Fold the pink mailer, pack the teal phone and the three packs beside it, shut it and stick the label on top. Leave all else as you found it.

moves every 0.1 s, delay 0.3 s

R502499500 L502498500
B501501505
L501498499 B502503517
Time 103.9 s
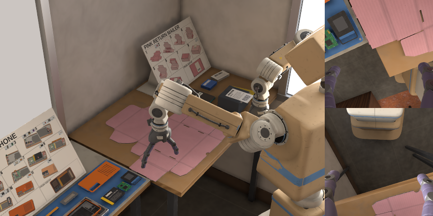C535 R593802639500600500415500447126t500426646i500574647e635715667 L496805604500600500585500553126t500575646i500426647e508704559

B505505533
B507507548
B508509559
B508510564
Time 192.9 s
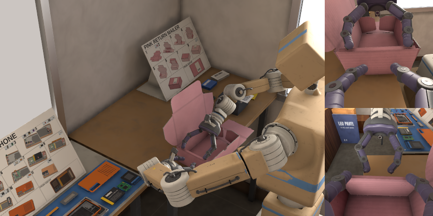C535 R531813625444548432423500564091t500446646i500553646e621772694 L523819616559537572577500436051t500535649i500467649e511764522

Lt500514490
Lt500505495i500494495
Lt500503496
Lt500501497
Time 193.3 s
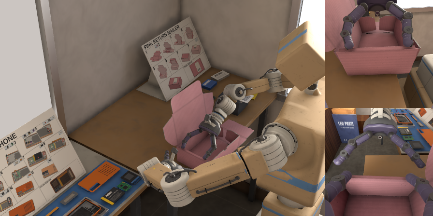C535 R531813625444548432423500564091t500446646i500553646e621772694 L523819616559537572577500436126t500595633i500401632e511764522

L503499502t500501499i500501500
R503509501i500494501 L510500510t500498502i500506504
R503508501t500507501 L516500519t500499501i500501500
R503507501 L516500521t500496503i500505503
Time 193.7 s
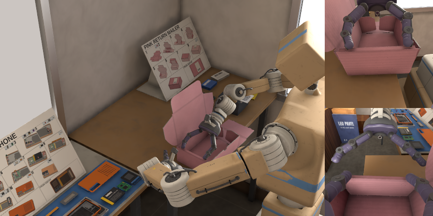C535 R531813625444548432423500564091t500446646i500553646e621772694 L523819616559537572577500436126t500600627i500398629e511764522

R503505501 L515500518t500499500i500499499
R503504501 L510500510t500501500
Ri500494501 Lt500501499
hold
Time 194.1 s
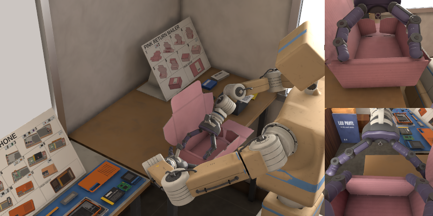C535 R531813625444548432423500564090t500446646i500553647e621772694 L528820623559537572577500436126t500598629i500402631e512767526

R503504501t500505500
Rt500504500
hold
Lt500494506i500507504
Rt500503500 Lt500488510i500513508
Ri500495500 Li500513508
Lt500488509i500512508
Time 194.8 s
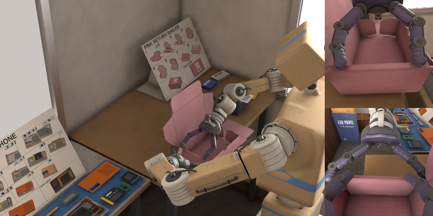C535 R531812625444549433423500564088t500448646i500553647e621772694 L530820625559537572577500436126t500599628i500401631e512768527

Rt500503500 Lt500493505i500497498
Rt500502500i500496500 Lt500495502i500511505
Lt500490504i500523509
Lt500482506i500535512
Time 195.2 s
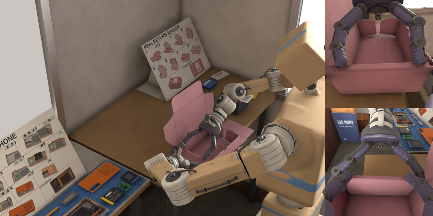C535 R531813625444549433423500564088t500448646i500552647e621772694 L530820625559537572577500437126t500588638i500411637e512768527

Lt500482506i500529509
Rt500502500 Lt500481507i500529509
hold
Rt500501500i500497500
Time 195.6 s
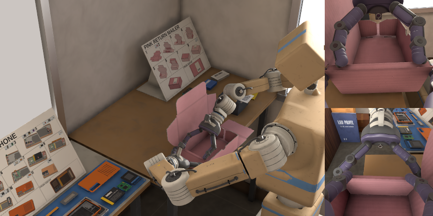C535 R531813625444549433423500564088t500447646i500552647e621772694 L529820625559537572577500437126t500582641i500418640e512768527

Li500528509
hold
R503503501
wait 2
Rt500501500i500498500
Rt500500501
Ri500498501
hold
Ri500499501
Rt500499499 Lt500481507i500527509
R503504500
R503506500
R503509501
R503512501
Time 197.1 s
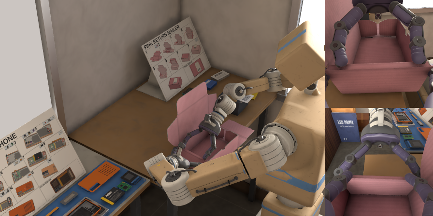C535 R531812625444549433423500564088t500447647i500552647e621772694 L529820625559537572577500437126t500581641i500418640e512768527

R504514500i500500499 L502499501
R504514500i500501500
Rt500500501i500501500
hold
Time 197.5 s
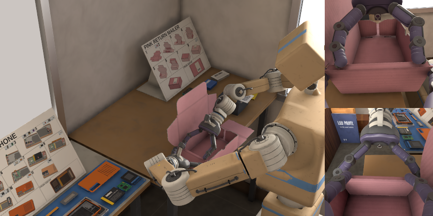C535 R530813625444548432423500564089t500446645i500551647e621772694 L530820625559537572577500437126t500580641i500417640e512768527

hold
Ri500501500
hold
R503508500t500500501 Lt500481507i500526509
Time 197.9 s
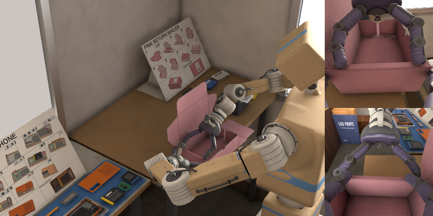C535 R530813625444547432423500563089t500446646i500552646e621773693 L530820625559537572577500436126t500580641i500417640e512768527

R503500501i500502501
R504492502
R504485503
R503486502
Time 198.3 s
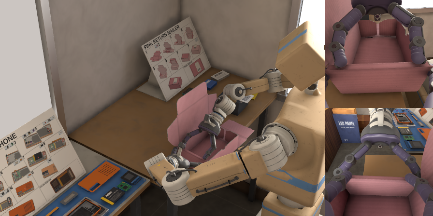C535 R531813625445548432422500563089t500447646i500552646e621772693 L530820625559537572577500436126t500581641i500417640e512768527

Ri500499500
R502497500t500500499
hold
R502499501t500504499i500497499
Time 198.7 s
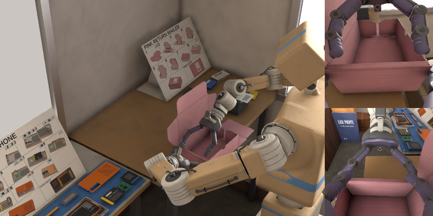C535 R531809626445550433423500564091t500446647i500554647e621770695 L530820625559537572577500436126t500580642i500417640e512768527

R510498510i500490500
R520496522t500504500i500496499
R530495534t500503500i500495500
R536494541i500497500e538489525
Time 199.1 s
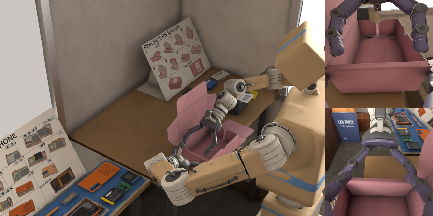C535 R532808627445550433423500564087t500448646i500552647e621770695 L530820625559537572577500436126t500580642i500416640e512768527

R537495543t500502500
R538496544t500503500
R538499543t500503500
R538501544i500494500
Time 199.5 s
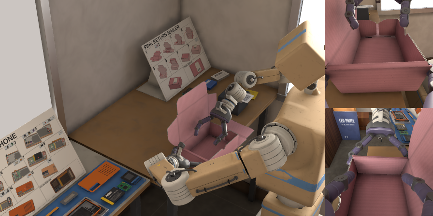C535 R545807642444550434423500564078t500452646i500546647e634768704 L530820625559537572577500436126t500580642i500416640e512768527

R537501543t500502500i500499500
R537504542
R528518533502499498500
R515534522504499496500
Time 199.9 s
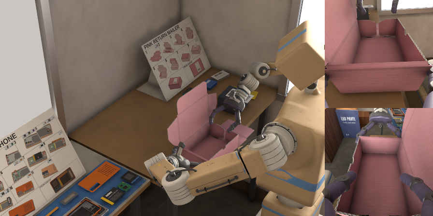C535 R561807662444550434423500564071t500455646i500543647e654763711 L530820625559537572577500436126t500580642i500416640e512767527

R502538507504500496500e487507498 Lt500480506i500526508
R492534494504500497500
R486521483503500498500
R483508478
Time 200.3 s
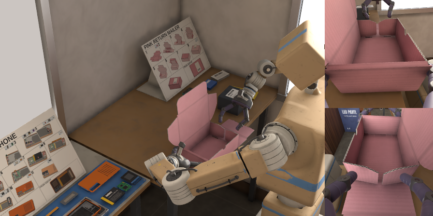C535 R571817675447554435423500563071t500456646i500543647e663761713 L530820625559537572577500437126t500580642i500416640e512767527

R482501477
R483499478
R485498479t500499501
R487498482i500501500
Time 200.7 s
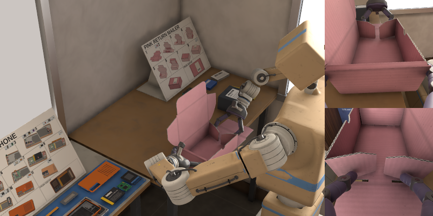C535 R565826668448557436422500563071t500456646i500544647e655765711 L530820625559537572577500436126t500578642i500415639e512767527

R493499489
R499499497
R509497509
R519496521
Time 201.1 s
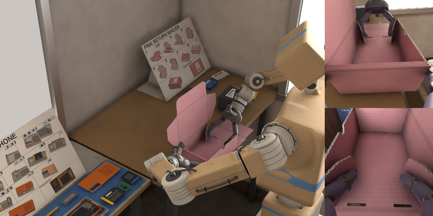C535 R558825660448557436422500563071t500456646i500543647e649768708 L530820625559537572577500436126t500578642i500415639e512767527

R527495530 Lt500483506i500528510
R530493533i500502500
R533489530t500500499i500501500
R534486524e527481507
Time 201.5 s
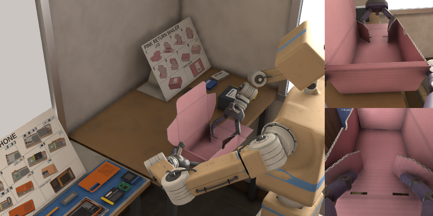C535 R563825666448557437423500563071t500456647i500543647e652767709 L530820625559537572577500436126t500578642i500415639e512767527

R529487516i500499500
R522489510
R512494504
R504497501
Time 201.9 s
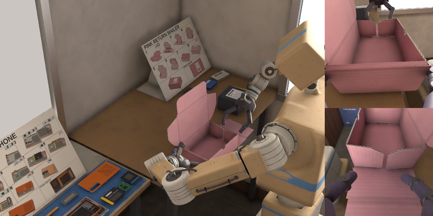C535 R577820679448557437423500564072t500456646i500545647e665760713 L530820625559537572577500436126t500579642i500416639e512768527

hold
hold
hold
hold
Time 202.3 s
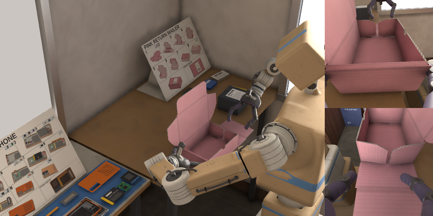C535 R582818681448557436423500563072t500456646i500544647e670757713 L530820625559537572577500436126t500579642i500416639e512768527

R507503498506499508500
R514508498511498516500
R520511499515497522500
R523514499518496527500
R525515498519495529500
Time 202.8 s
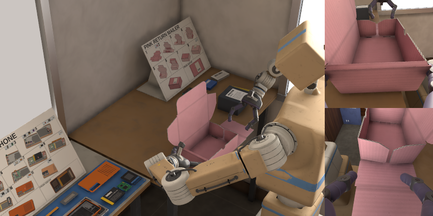C535 R583820680444556439422490562072t500456646i500544647e673757713 L530820625559537572577500436126t500579642i500416639e512768527

R524515498519495529500
R523515499519496530500
R523516499519496530500
R523516499519496529500
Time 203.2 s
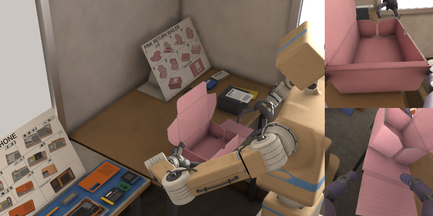C535 R593826680428545448431446548072t500456646i500544647e687756709 L530820625559537572577500437126t500579642i500416639e512768527

R523515499519496529500
R523516499520496530500
R519518499519496528500
R509531499513497520500
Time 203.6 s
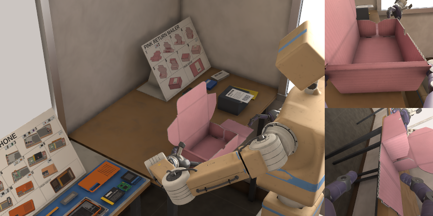C535 R603833681415524453462411523072t500456646i500544647e692762704 L530820625559537572577500436126t500579642i500416639e512768527

R496542500507498511500
R483534504503500504500
R476519510
R476500514
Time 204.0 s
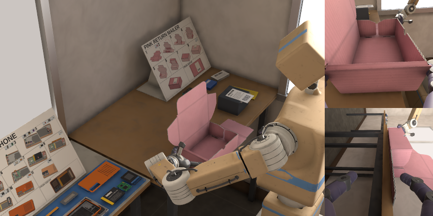C535 R609845681413505451495400500072t500456646i500544647e689781694 L530820625559537572577500437126t500579642i500416639e512768527

R481485513500500499500
R489471508501499498500
R495461503501499498500
R497458496501498498500e514461529
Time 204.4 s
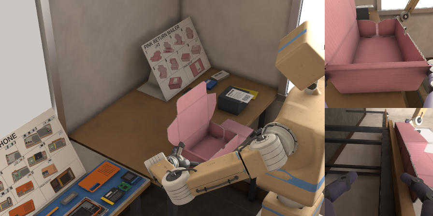C535 R600850685413503451497400498072t500456646i500544647e676793688 L530820625559537572577500436126t500579642i500416639e512768527

R494458491501497499500i500501500
R490459487501496498500
R487462484501494498500
R481467483501491499500
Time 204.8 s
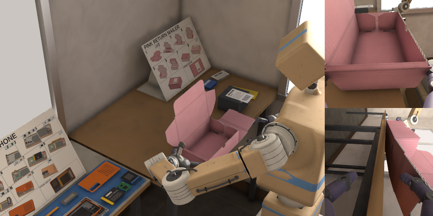C535 R597835685414507449494400496071t500456646i500543647e682779699 L530820625559537572577500436126t500579642i500416639e512768527

R475473484501489499500
R468478488500488500500
R463483491499487501500
R461488491499488501500i500501500
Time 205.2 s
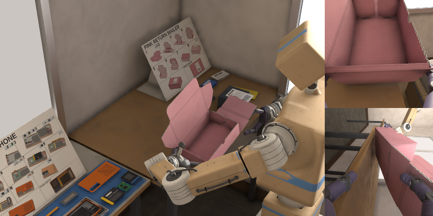C535 R590820679420509441493400494072t500456646i500544647e683765707 L530820625559537572577500436126t500579642i500416639e512768527

R462491489500489500500
R470492487504492497500
R480493488507495495500
R490494492505498496500
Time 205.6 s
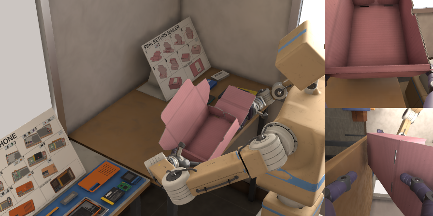C535 R574814674432508427495400494072t500456646i500544647e669766710 L530820625559537572577500437126t500579642i500416639e512768527

R498497497
hold
hold
R514502506497503503500i500502500 Lt500485505i500523509
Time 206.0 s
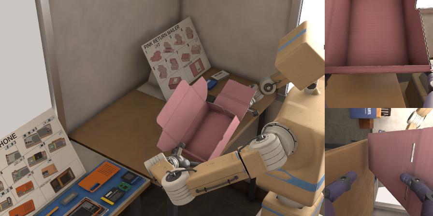C535 R566812670438516423490401488072t500456646i500544647e659764712 L530820625559537572577500437126t500579642i500416639e512768527

R527506511494506506500 Lt500490504i500517507
R536506511496509504500 Lt500493503i500513506
R538506509499511501500i500500499 Lt500495502i500510504
R537508506501512499500i500499500e535493496 Lt500496502i500508504
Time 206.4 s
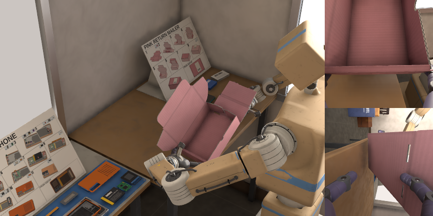C535 R570813672435512425492401491072t500456646i500544647e661764711 L530820625559537572577500436126t500579642i500416639e512768527

R535512505501512499500e529494495 Li500507503
R531518509500511500500 Lt500497501i500506503
R525523513499509502500 Lt500495502i500507504
R519527514498507502500
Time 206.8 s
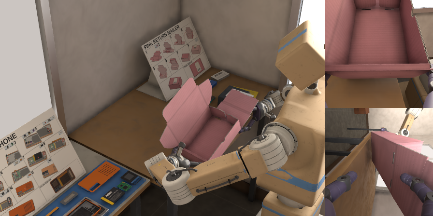C535 R586817677423510437492401493072t500456646i500544646e678764709 L530820625559537572577500436126t500580642i500415639e512768527

R514530513498506502500 Lt500496502
R510531510499505502500
R507529506500503502500
R504526503500502501500
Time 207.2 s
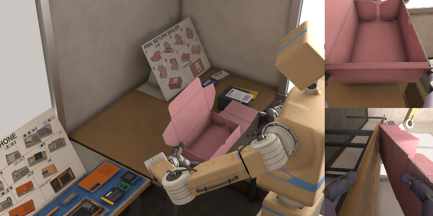C535 R596828683415508447493400496071t500456646i500543647e684768705 L530820625559537572577500436126t500580642i500415639e512768527

R502524501499502501500
R501521500
R500522499
R499520498500501500500
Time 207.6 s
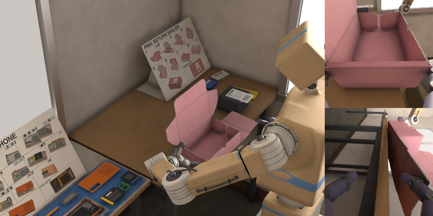C535 R599841686413505450496400497071t500456646i500543647e681782697 L530820625559537572577500436126t500581642i500415640e512768527

R498518497500502501500
R499510497
hold
hold
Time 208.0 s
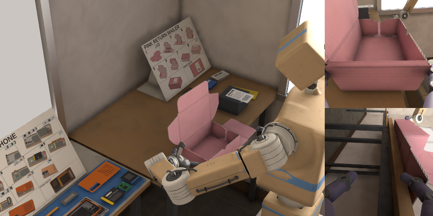C535 R599851686413504452497400498071t500456646i500543647e675792689 L530820625559537572577500436126t500581642i500415640e512768527

hold
hold
hold
hold
R500498499 L500499498
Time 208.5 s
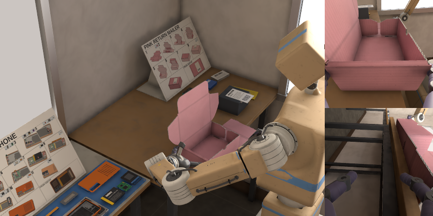C535 R598852686412503453497400498071t500456646i500543647e673795686 L530820625559537572577500437126t500581642i500415640e512768527

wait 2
L501498499
hold
Lt500498501i500503502
Lt500501500i500500501
Lt500502498i500498498
Lt500504497i500496497
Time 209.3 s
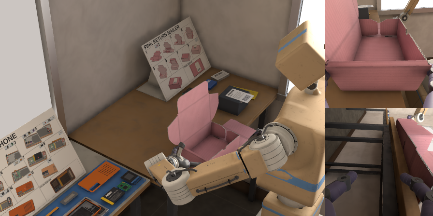C535 R598852686412503453497400498071t500456646i500543647e673795686 L530820625559537572577500437126t500581642i500415640e512768527

Lt500513490i500489492
Lt500515489i500486491
Lt500513490i500491494
Lt500505496i500497498
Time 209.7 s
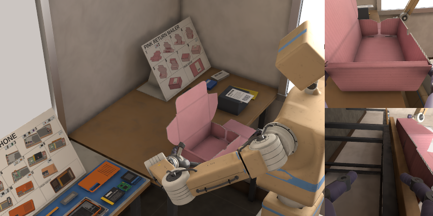C535 R598852686412503453497400498071t500456646i500543647e673795686 L530820625559537572577500437126t500584639i500412638e512768527

hold
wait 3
L497497495499501501500
L491495488497501502500
L486493483496501503500
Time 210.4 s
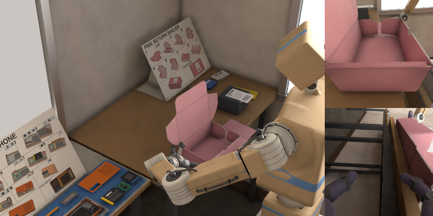C535 R598852686412503453497400498071t500456646i500543647e673795686 L530820625559537572577500436126t500598629i500402631e512768527

L483491480496501504500
L485491482496502503500
L489493486497502502500
L493496491
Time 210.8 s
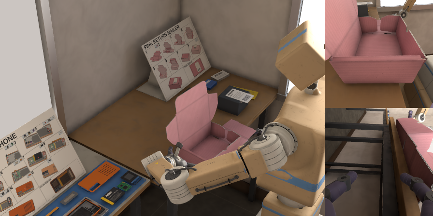C535 R598852686412503453497400498071t500456646i500543647e673795686 L526819620559541570577500436126t500598629i500402631e511764525

L498497496499500501500
hold
hold
hold
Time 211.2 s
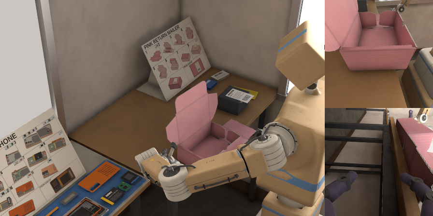C535 R598852686412503453497400498071t500456646i500543647e673795686 L520816614558546567575500434126t500598629i500402631e509759523

Lt500499501i500501501
Lt500494506i500507505
Lt500486512i500515511
Lt500479514i500521513
Lt500482511i500519511
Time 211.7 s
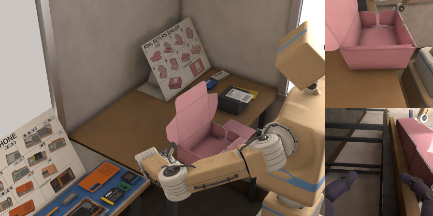C535 R598852686412503453497400498071t500456646i500543647e673795686 L520816614558547566575500434126t500597630i500402632e509759523

hold
hold
Lt500499501
hold
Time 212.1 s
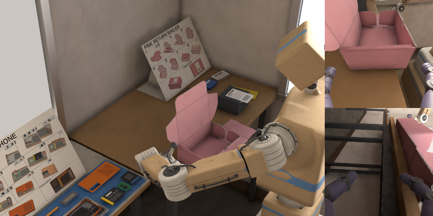C535 R598852686412503453497400498071t500456646i500543647e673795686 L520816614558547566575500434126t500577644i500422645e509759523

L500495499499500502500t500489500i500513500
L499489498495501505500t500488500e496485501
L499484499491501508500t500489500i500512500e494477503
L499480499488501510500t500492500i500511500
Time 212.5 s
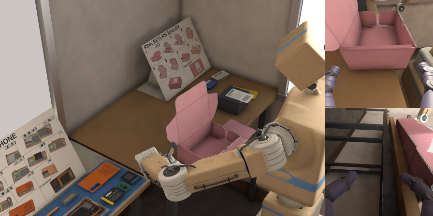C535 R598852686412503453497400498071t500456646i500543647e673795686 L520816614558548566575500434126t500574646i500426646e509759523

L502480501486500512500t500494500i500512500
L506485505485500514500t500494500i500505500
L508491508484501514500t500494500i500504500
L510494510484501514500
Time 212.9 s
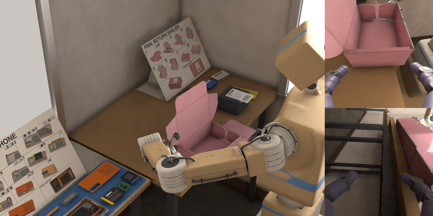C535 R598852686412503453497400498071t500456646i500543647e673795686 L519810614551564558575500434100t500560646i500442647e507751523

L511496511484500514500t500497501i500514500
L511496511484500515500t500500499i500502500
L511496511484500514500t500499500
L511497510485500513500i500499500e514474549
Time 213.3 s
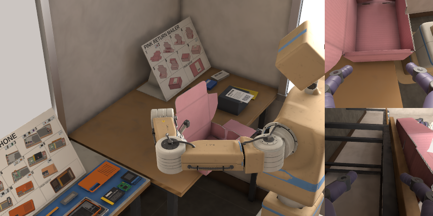C535 R598852686412503453497400498071t500456646i500543647e673795686 L522807617536584540574500433088t500553646i500448647e506741534

L510498509487500512500t500498500i500498500e517472544
L509499508490500510500e519474537
L508500506493500506500i500498500e516484528
L506502505497500503500
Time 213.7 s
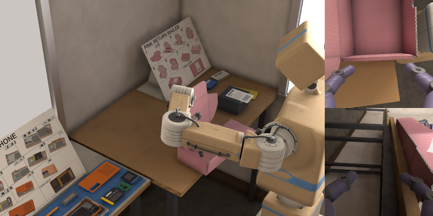C535 R598852686412503453497400498071t500456646i500543647e673795686 L526806622517597519574500433084t500552646i500452647e510731554

L504503504
hold
hold
hold
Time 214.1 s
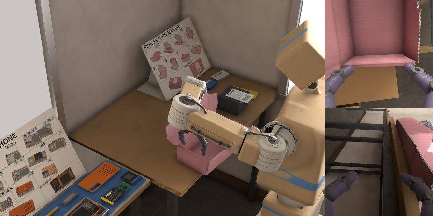C535 R598852686412503453497400498071t500456646i500543647e673794686 L529808625509599510575500433084t500551646i500450647e516724566

L502506499
L503512499
L502513499
L500510499
L500511498
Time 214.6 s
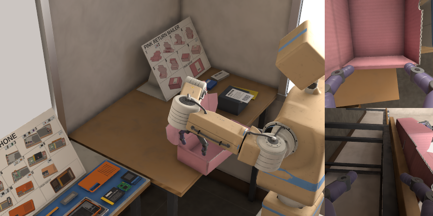C535 R598852686412503453497400498071t500456646i500543647e673795686 L530809626509599510575500433084t500551646i500450647e516725567

L500513497
L499513497t500497501
Lt500491502
Lt500497500
